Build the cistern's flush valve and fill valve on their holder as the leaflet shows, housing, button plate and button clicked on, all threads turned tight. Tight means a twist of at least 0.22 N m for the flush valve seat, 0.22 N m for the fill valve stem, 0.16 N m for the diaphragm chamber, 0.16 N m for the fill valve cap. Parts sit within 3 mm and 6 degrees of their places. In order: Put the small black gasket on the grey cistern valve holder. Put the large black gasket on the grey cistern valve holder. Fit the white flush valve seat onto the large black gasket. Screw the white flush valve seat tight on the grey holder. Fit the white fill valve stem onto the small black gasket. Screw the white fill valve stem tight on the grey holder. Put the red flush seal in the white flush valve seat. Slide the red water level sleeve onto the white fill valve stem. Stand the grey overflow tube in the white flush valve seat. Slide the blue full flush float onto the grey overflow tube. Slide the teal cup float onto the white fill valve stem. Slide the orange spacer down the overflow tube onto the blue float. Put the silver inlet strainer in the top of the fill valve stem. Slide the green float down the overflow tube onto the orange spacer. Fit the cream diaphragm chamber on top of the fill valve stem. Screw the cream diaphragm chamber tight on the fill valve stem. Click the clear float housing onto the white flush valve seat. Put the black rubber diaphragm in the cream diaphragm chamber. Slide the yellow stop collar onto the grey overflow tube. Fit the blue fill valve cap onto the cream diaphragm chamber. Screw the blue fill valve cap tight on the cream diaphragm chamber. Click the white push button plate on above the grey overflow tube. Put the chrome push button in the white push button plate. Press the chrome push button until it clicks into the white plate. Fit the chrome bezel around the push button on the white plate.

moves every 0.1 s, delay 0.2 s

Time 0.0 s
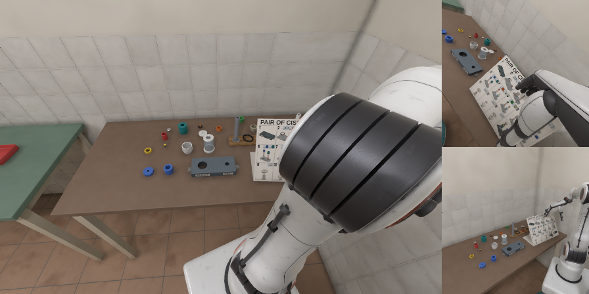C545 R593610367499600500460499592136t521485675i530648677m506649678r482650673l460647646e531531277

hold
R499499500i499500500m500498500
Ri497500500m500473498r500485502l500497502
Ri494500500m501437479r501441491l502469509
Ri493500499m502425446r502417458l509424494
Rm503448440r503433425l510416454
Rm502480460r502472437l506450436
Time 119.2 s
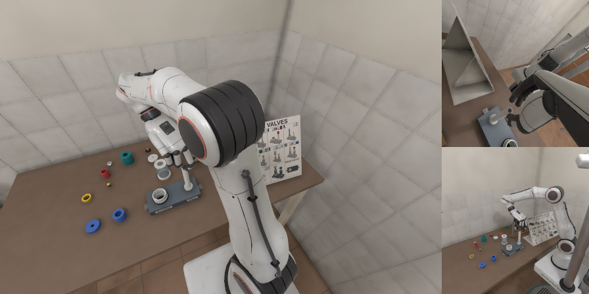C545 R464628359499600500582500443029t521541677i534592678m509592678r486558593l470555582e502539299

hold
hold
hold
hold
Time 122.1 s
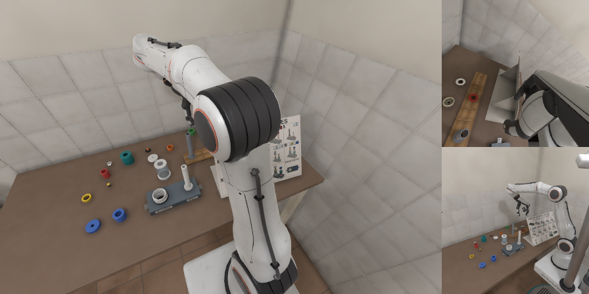C545 R483609394499600498600501505038t522526677i521607678m509562605r486557593l470556584e507538302

R517526530502491500500t500502500i500498500m501500500r500500501l500500501
R516530528502491500500t500499500m500500501r500500501l500500501
R515533524502492501500
R514535521502492501500
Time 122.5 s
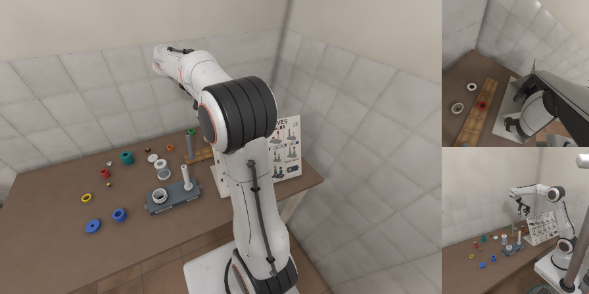C545 R491619409500600498598501520028t522531676i522600677m509562604r486557593l470556584e507541308

R512537519502493500500
R510540516502494500500
R508541514502495501500
R507542510501496501500
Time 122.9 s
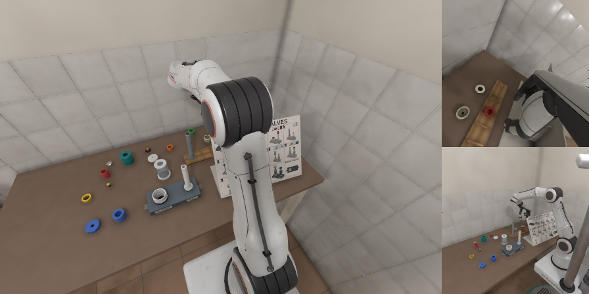C545 R496634419500600499595501531035t522528676i522606678m509562605r486557594l469556585e507543313

R506541507501496500500
R504541505501497500500
R502538503501498501500
R501532501
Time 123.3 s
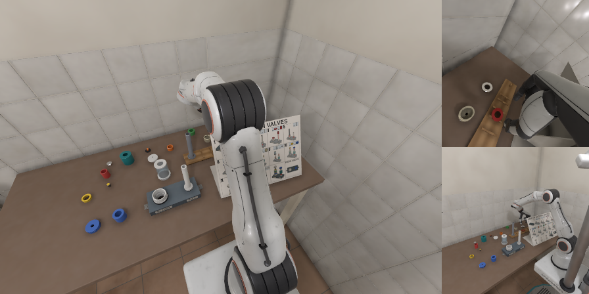C545 R499652424500600499593501538035t522528676i522606678m509562605r486557594l469556585e506547319

R501526499502499500500
R501521498501499500500
R500514499
hold
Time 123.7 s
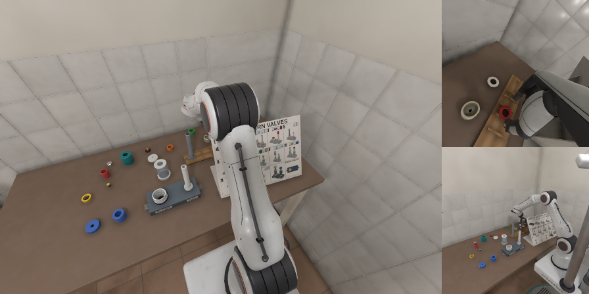C545 R500666425499600499592501540035t522528676i522606678m509562605r486557594l469556585e505551324

R501501499
hold
hold
R500500499
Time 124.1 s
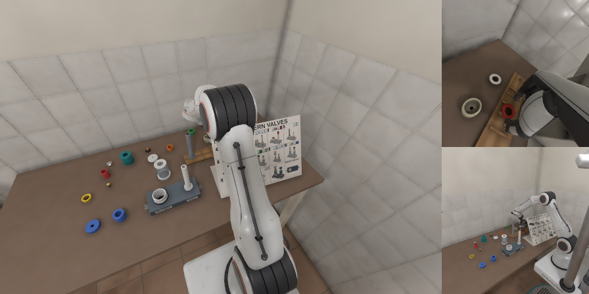C545 R500670425499600500592501540035t522528676i522606678m509562605r486557594l469556585e505552326

R500502499501501500500
R500504499
R501505499
R501505499
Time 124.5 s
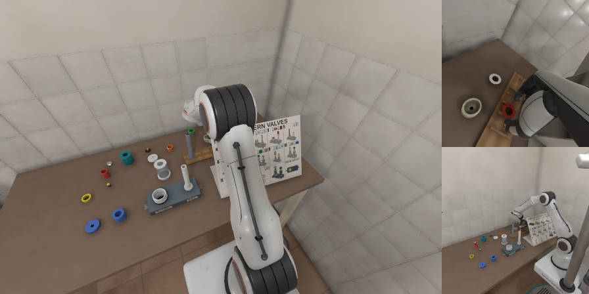C545 R500671425499600500592501539035t522528676i522606678m509562605r486557594l469556585e504552326

R501505499
R500505499
R500505499
R500505499
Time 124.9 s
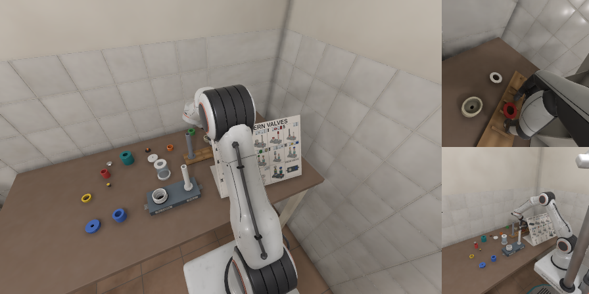C545 R500674425499600500592501539035t522528676i522606678m509562605r486557594l469556585e504553327

R501505499
R501504499
R501502499
R500499499
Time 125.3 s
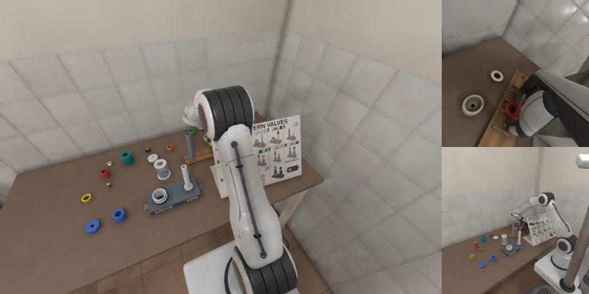C545 R500676425499600501592501539034t522528676i522605678m509562605r486557594l469556585e504554328

hold
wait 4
Rt500505500i500495500
R501499499
Ri500495500
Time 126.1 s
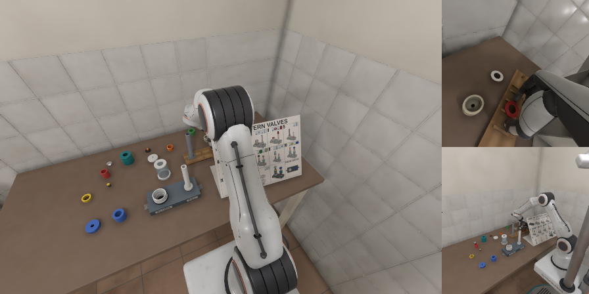C545 R500676425499600501592500539035t522528676i522606678m509562605r486557594l469556585e504554328

Rt500503501i500495500
Ri500495500
Rt500504500i500494500
Rt500501499i500498499
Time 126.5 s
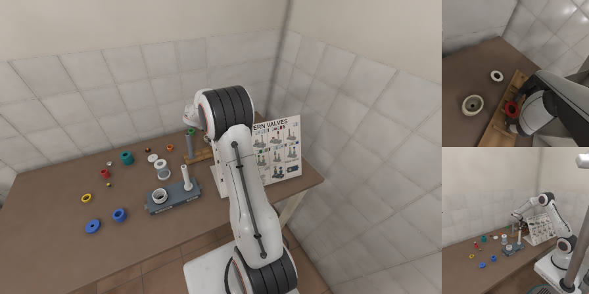C545 R500676425499600500592501539027t522533677i522601678m509562605r486557594l469556585e504554327

Rt500505499i500496499m500500498r500500498l501500498
Rm500500496r500500496l501500496
Rm500500495r500500496
Rm500500496r500500496l500501497
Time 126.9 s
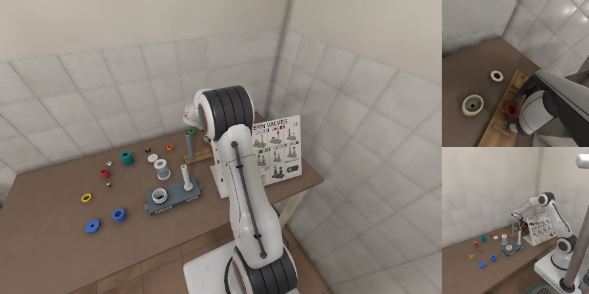C545 R500676425499600500592501539024t522534677i522598678m509562604r486557593l470556584e504554327

Ri500496499m500500496r500501497l500501497
Rt500503499r500501497
hold
hold
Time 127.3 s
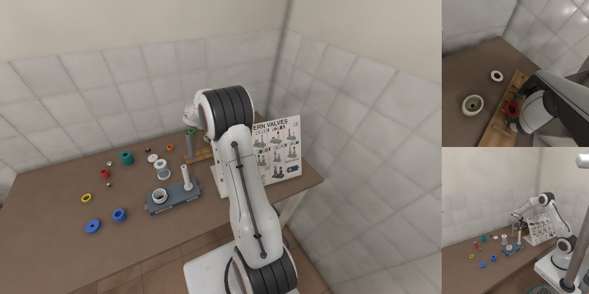C545 R500676425499600500592501539023t522535677i522598678m509562598r486557588l469557579e504554327

R500482500
R500464499500499499500
R498448497500498499500
R496441493500497500500
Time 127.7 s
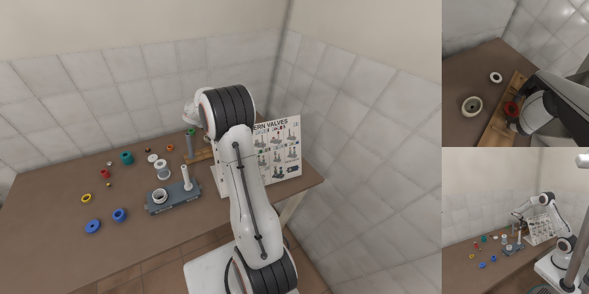C545 R500671425499600501592500540023t521535676i522597678m509562597r486557587l469557578e504553326

R491437488500495500500
R486440481500493500500
R479444473499491500500
R474451466499490500500
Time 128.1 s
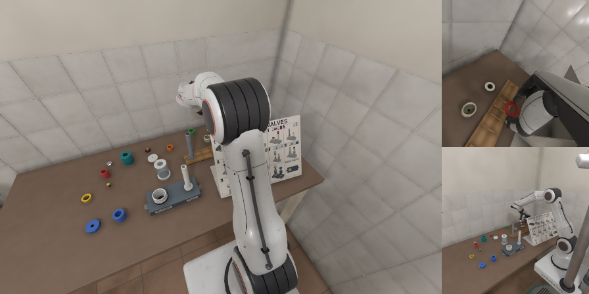C545 R497646421500600501589500545023t521535676i522597678m509562597r486557587l469557578e507544315

R468462460499488500500
R464472455499487500500
R462483451499486500500
R460491449499486500500
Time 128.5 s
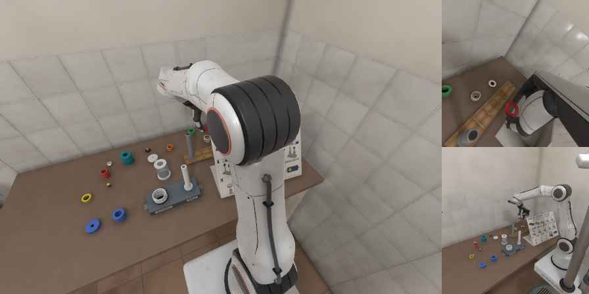C545 R485627406500600502581499559023t521535676i522597678m509562597r486557587l469557578e511536298

R459500448499486501500
R460507449499486501500
R460514449499485501500
R461518450499486501500
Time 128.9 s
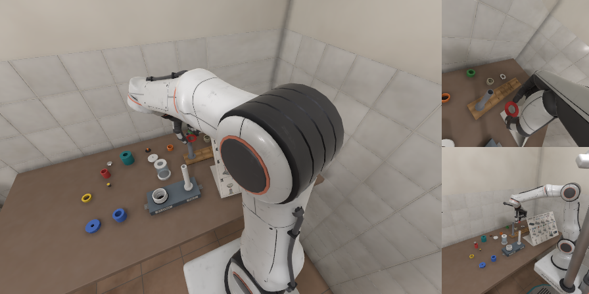C545 R468625385500600502567499574023t521535676i522597678m509562597r486557587l469557578e516532284

R463524452498486501500
R463528453498486501500
R465534456498487501500
R468538459498488502500
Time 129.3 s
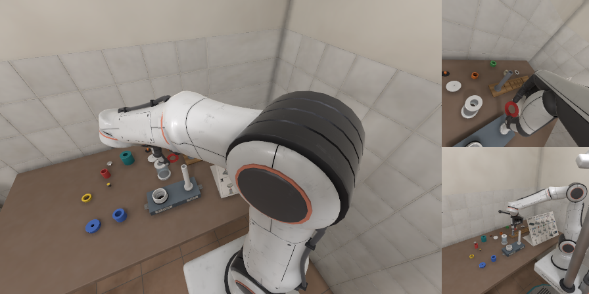C545 R451633364500600502550498587023t521535676i522597678m509562597r486557587l469557578e518532278

R474541466499489502500
R482541474499490501500
R490537485498493501500
R497530494
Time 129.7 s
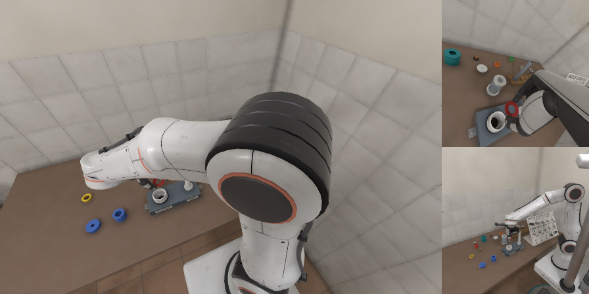C545 R438650348500600503534498594023t521535676i522597678m509562597r486557587l469557578e513532278

R500517499499499502500
hold
hold
hold
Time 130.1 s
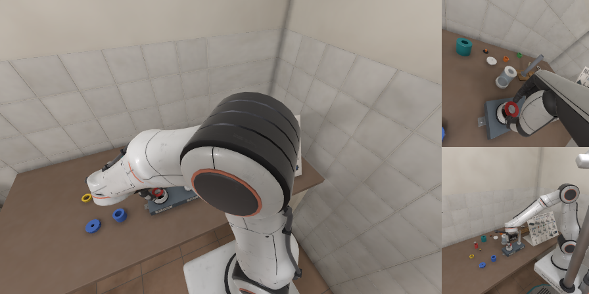C545 R436660345499600501530499595023t521535676i522597678m509562597r486557587l469557578e507533280

R501500500
R502502500
R502504501
R502505501
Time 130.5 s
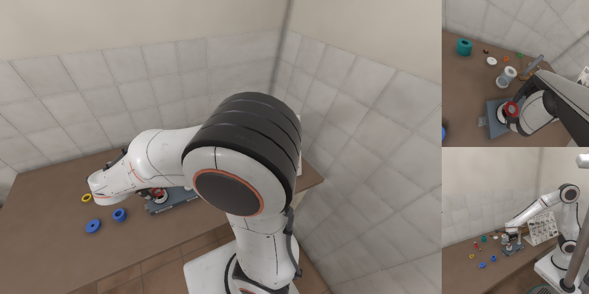C545 R436660345498600501530499595023t521535676i522597678m509562597r486557587l469557578e508533280

R501505500
R501505500i500498500r500501499
R501503500500499500500t500501500i500499500
Rt500499500i500500499r500499500
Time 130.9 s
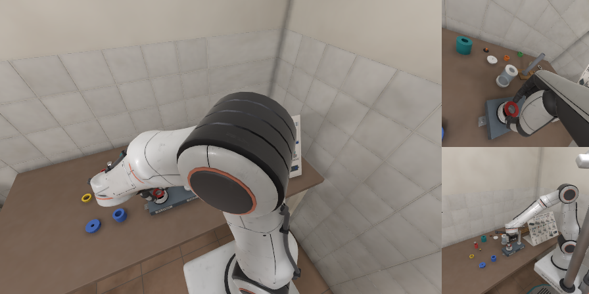C545 R437663346498600501530499595023t521535676i522597678m509562597r486557587l469557578e506534281

R501499500500499500500i500501500r500499501
Rt500498500i500502500
Rt500498500i500503500
Rt500495500i500504500
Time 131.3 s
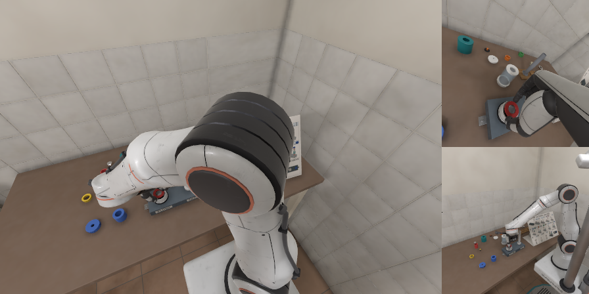C545 R437663346499600501529499596025t521534676i522599678m509562597r486557587l469557578e506534281

Rt500495500i500505500m500500503r500500503l500500502
Rt500496500m500500506
R502498500m500500506r500500503l500500502
R501487500500499501500m500500504r500500503l500500502
